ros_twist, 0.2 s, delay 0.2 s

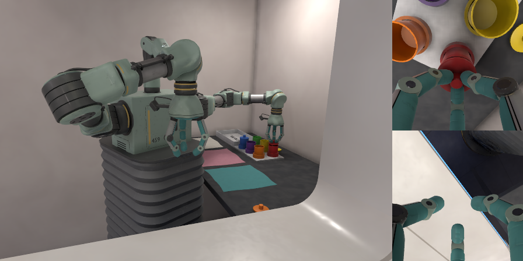R 382 -131 1169, 0 0 -100, 0 100 0, 39, tips 0 -28 146, 24 14 146, -24 14 146. L 131 726 980, 0 0 -100, -58 82 0, 10, tips 0 13 146, 13 -7 146, -10 -6 146. Base. Camera 919 -583 1396, -72 65 -24, 67 74 1

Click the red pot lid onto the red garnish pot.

right_twist: {linear: {x: 0.000, y: 0.000, z: 0.000}, angular: {x: 0.00, y: 0.00, z: 0.00}}
right_gripper: {position: 0.039}
right_thumb: {thumb_x: 0.000, thumb_y: 0.000, thumb_z: 0.000}
right_index: {index_x: 0.000, index_y: 0.000, index_z: 0.000}
right_middle: {middle_x: 0.000, middle_y: 0.000, middle_z: 0.000}
left_twist: {linear: {x: -0.001, y: 0.000, z: -0.017}, angular: {x: 0.00, y: 0.00, z: 0.00}}
left_gripper: {position: 0.000}
left_thumb: {thumb_x: 0.000, thumb_y: 0.000, thumb_z: 0.000}
left_index: {index_x: 0.000, index_y: 0.000, index_z: 0.000}
left_middle: {middle_x: 0.000, middle_y: 0.000, middle_z: 0.000}
cmd_vel: {linear: {x: 0.000, y: 0.000}, angular: {z: 0.00}}
